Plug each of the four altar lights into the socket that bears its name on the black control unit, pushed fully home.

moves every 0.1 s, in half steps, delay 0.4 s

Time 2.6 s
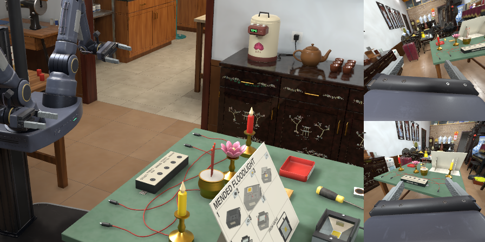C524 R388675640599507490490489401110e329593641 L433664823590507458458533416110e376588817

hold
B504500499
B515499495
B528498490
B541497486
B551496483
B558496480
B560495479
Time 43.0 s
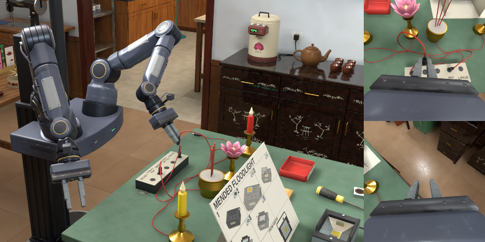C524 R432695534525574438407500464028e390596618 L502705664558568456440499420011e489620750

hold
L498500502
hold
hold
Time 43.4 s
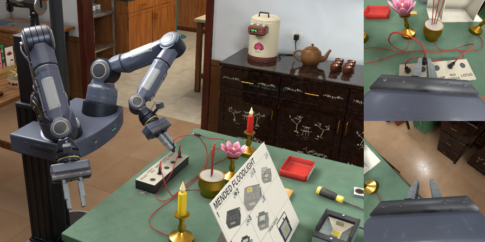C524 R432695534525574438407500464028e390596618 L498713664565558450439500421011e494629745

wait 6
L499504504
L499512504
L499522504498500498500
L498528502
L498526502
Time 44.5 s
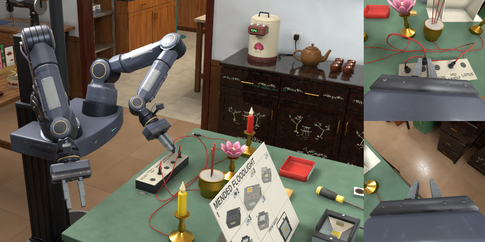C524 R432695534525574438407500464028e390596618 L498713664564557450438500421011e494631744

L498524502
L498520502
L500516502
L498516502
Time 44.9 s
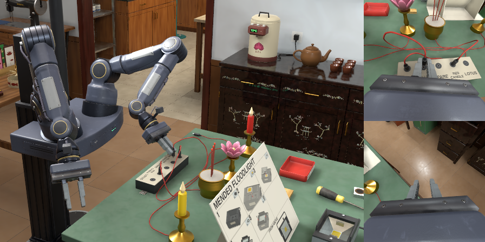C524 R432695534525574438407500464028e390596618 L498719665565557449439500421011e496636743

L499518504
L499518504
L499518504
hold
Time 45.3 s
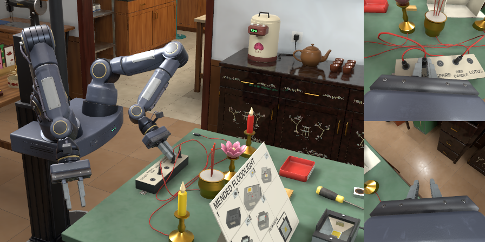C524 R432695534525574438407500464028e390596618 L498723665565556449438500421011e497640741

L499510504
hold
hold
L498506502
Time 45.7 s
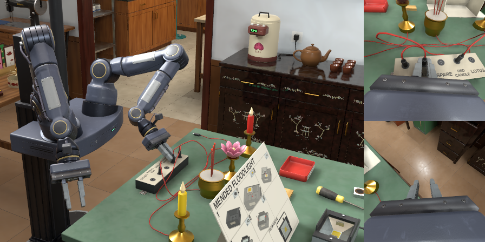C524 R432695534525574438407500464028e390596618 L498724665566555448438500421011e498641741

L498500502
L499498504
L499496504
L499494504
hold
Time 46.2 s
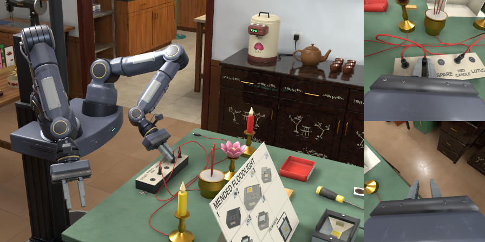C524 R432695534525574438407500464028e390596618 L498724665565556449438500421011e497641741

hold
L498494502500498498517
hold
hold
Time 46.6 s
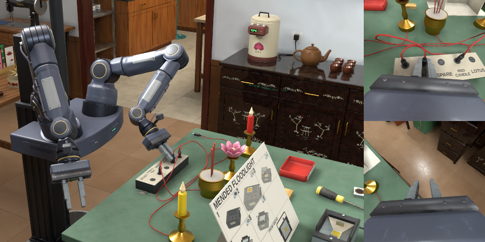C524 R432695534524574438407500464028e390596618 L498724665565557449438499421011e497640741

hold
hold
hold
hold
hold
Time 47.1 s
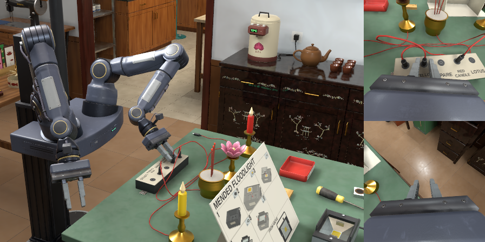C524 R432695534525574438407500464028e390596618 L498724665565556449439500421028e497640741

L495496507501500504500
L490490510504500507503
L487482515509498514500
L484470520515498521500
L487454523518498525500
L492444528518498529500
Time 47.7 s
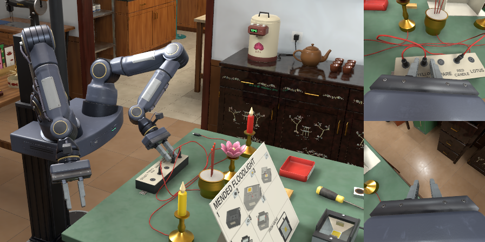C524 R432695534524574438407500464028e390596618 L497723666564559450439499421028e497638742

L502444536519496531500
L512452547519496531500
L522468563519498533500
L527484576519498533500e483482573
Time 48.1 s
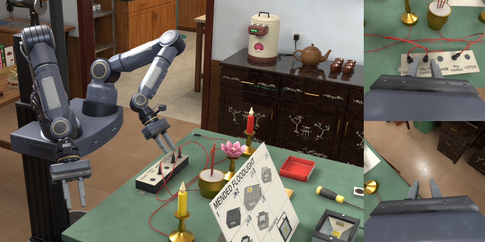C524 R432695534525574438407500464028e390596618 L495714670552575460441498419031e491622750

L531494585519496533500e493500573
L530500592521496532500e498510568
L530502592521498530500e501516561
L530502592521498530500
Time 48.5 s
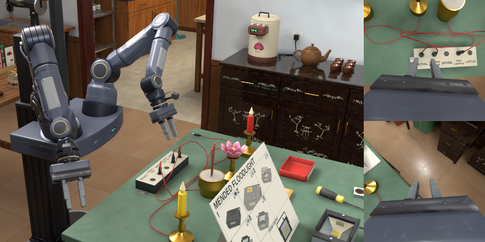C524 R432695534525574438407500464028e390596618 L499707683534590472443496418031e484612765

L529500590519496531500
L529500590519496531500
L529500588521498530500
L529498590521498532500
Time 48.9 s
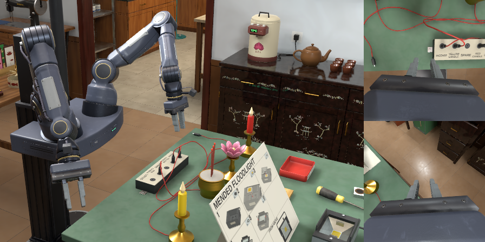C524 R432695534524574438407500464028e390596618 L505707700515598485446496416031e483613776

L529500588521498530500
L529504588521496530500
L528516582521496530500
L524528575521498530500
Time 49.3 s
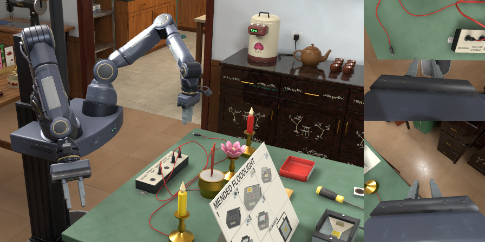C524 R432695534525574438407500464028e390596618 L512707719492600500449496414031e484618784

L522540567521498530500
L521546559520498526500
L514542544515498521500
L509536533512498516500
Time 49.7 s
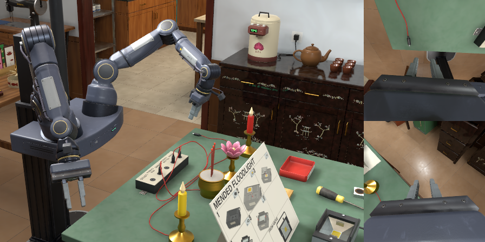C524 R432695534525574438407500464028e390596618 L519710739466593515452497412031e490627784

L506524519
L502512508502500502500
L498504502
hold
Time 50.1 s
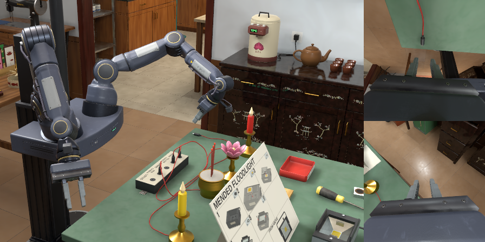C524 R432695534525574438407500464028e390596618 L523719749450583525454499411031e496639780

hold
hold
hold
L500506500
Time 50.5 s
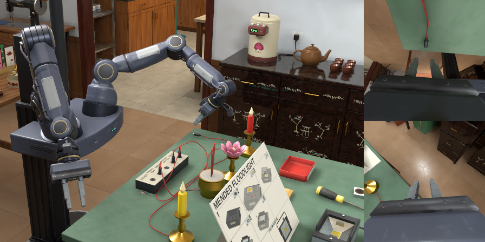C524 R432695534524574438407500464028e390596618 L523721750449582526454499411031e497640780

L502516500
L502530500502498500500
L503542497
L503544497500498500500
L502540500
L500534500
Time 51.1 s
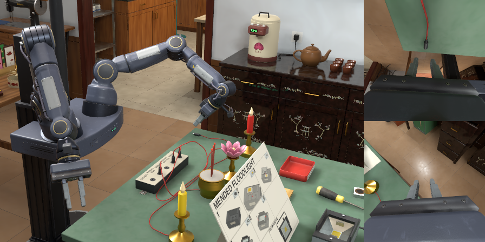C524 R432695534524574438407500464028e390596618 L523724750449582526455500411031e498643779

L498524500500500500500
L498514500
L498506502
L498502502
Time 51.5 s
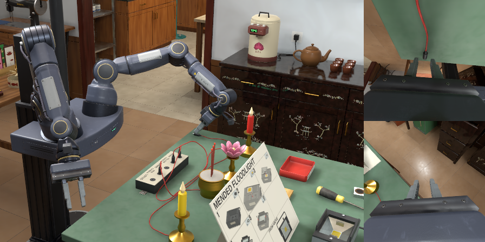C524 R432695534524574438407500464028e390596618 L524733749448582525456500410031e500649777

hold
hold
L498500502500500500469
hold
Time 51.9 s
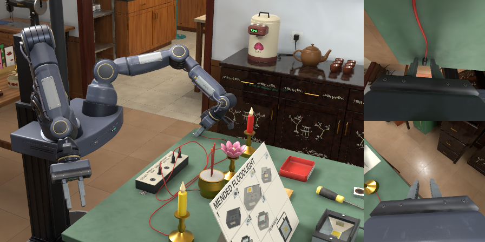C524 R432695534524574438407500464028e390596618 L524736749448582525456500410031e500651777

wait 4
L498500500
hold
hold
hold
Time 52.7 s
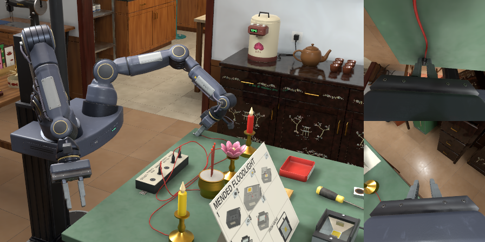C524 R432695534524574438407500464028e390596618 L524736749448582526456500410011e500651777

L498492498499500496500e498498509
L497482497497500495500
L497466486492502490500
L498456470488502484500
L497450447486504481500
L499452429485504479500
L503454411485504477500
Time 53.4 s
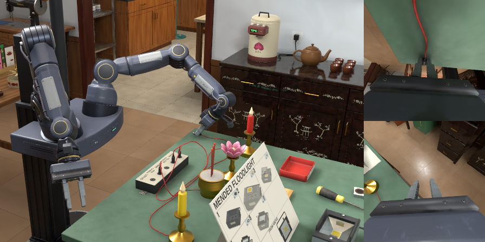C524 R432695534524574438407500464028e390596618 L524734749451584524456500410011e499647779

L504458403482504475500
L503458399482504475500
L504456395482504475500
L503458397482504475500
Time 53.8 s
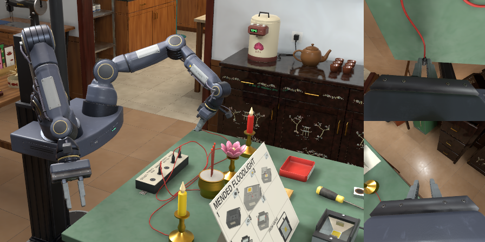C524 R432695534524574438407500464028e390596618 L524723735465592516453498412012e496637778

L503458401482504475500
L503456399480504476500
L503456399482504475500
L495462399482504475500
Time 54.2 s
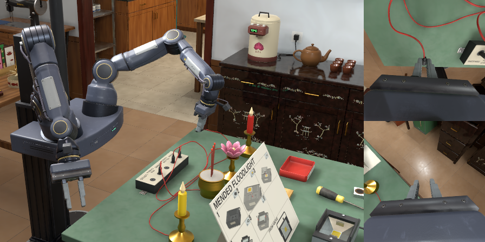C524 R432695534524574438407500464028e390596618 L525714713484598505449496414012e495631772

L487468401482506475500
L473478403482506475500
L461486406482504475500
L454492408482504475500e490488453
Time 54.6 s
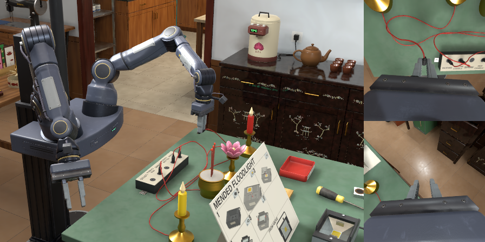C524 R432695534524574438407500464028e390596618 L526706693500600494446495416012e494627765

L448494409482504475500
L445496407482504475500
L445496407482504475500
L445494407482504475500
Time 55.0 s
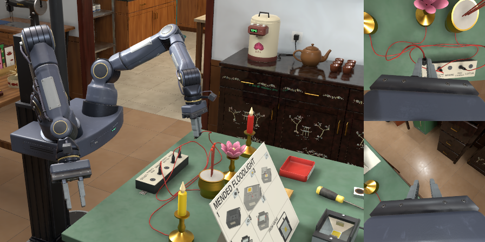C524 R432695534524574438407500464028e390596618 L520701668520596479442495419012e491622752

L444494410482504475500
L440496419482504475500e472502428
L437502436483504477500
L427510456483506477500
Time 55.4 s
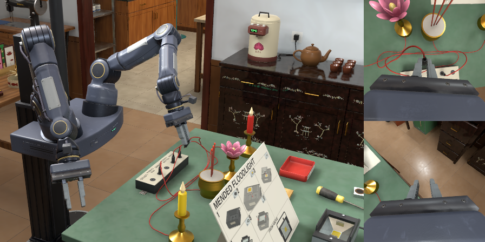C524 R432695534524574438407500464028e390596618 L508701647536587467438496421012e486619737

L426516481483504477500
L433530500485502479500
L447538509488502482500
L465542509489504486500
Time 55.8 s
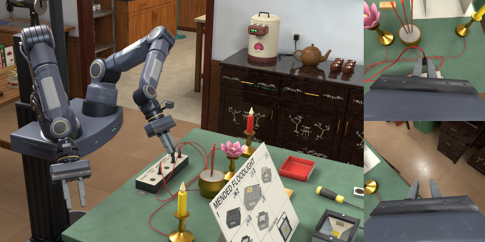C524 R432695534525574438407500464028e390596618 L495701630550574455435498424012e479619723

L483536506492502491500
L493524504
L497512503500500498500
hold
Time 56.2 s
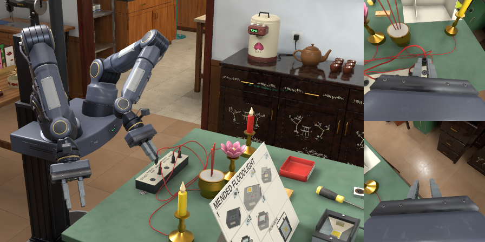C524 R432695534525574438407500464028e390596618 L481708630559561447433500426012e476623714

hold
hold
hold
hold
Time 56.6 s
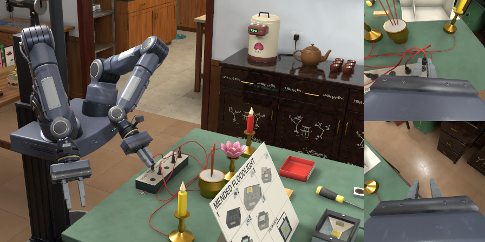C524 R432695534525574438407500464028e390596618 L480713630560558445432500426012e476626711

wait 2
L500506502
L500514502
L500522502498500498500
L498526502
L498526502
L498524502
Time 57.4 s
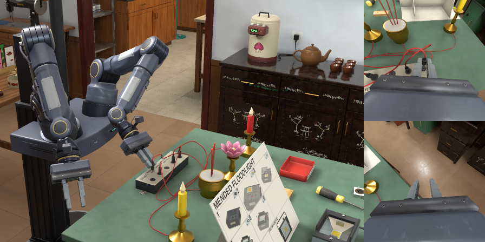C524 R432695534525574438407500464028e390596618 L480714630560558445432500426012e476627711

L499520504
L498516502
L501516504
L501518504
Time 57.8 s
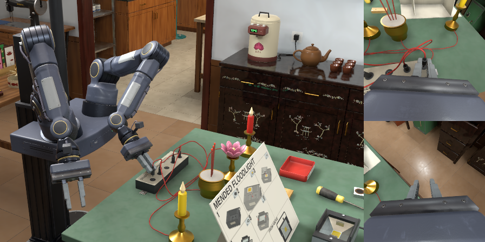C524 R432695534525574438407500464028e390596618 L480720630560557445432500426012e477632708

L501520504
L500520502
hold
hold
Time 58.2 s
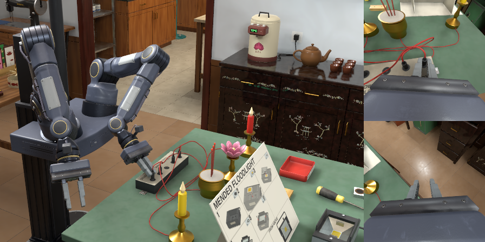C524 R432695534525574438407500464028e390596618 L480723630561556444432500426012e478634707

L499506504
L499502504
L499498504
L499496504
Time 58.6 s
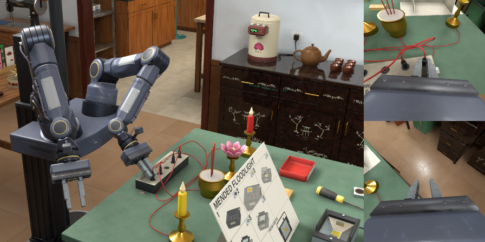C524 R432695534525574438407500464028e390596618 L480724630561556444432500426012e478635707

hold
hold
L499496504500500500516
hold
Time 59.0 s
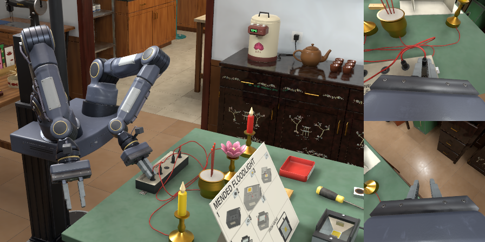C524 R432695534524574438407500464028e390596618 L480724630560557444432500426012e478635707

hold
hold
hold
hold
hold
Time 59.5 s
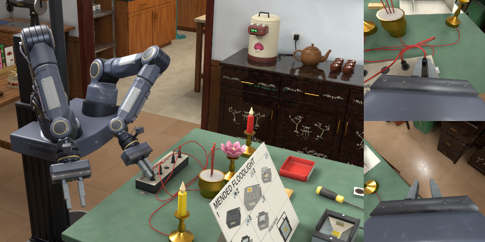C524 R432695534525574438407500464028e390596618 L480724630560557444432500426025e478635707

hold
L497494505500500502500
L491490508503500503500
L486480513505500505500
L483468516506500507500
L483450518508500509500
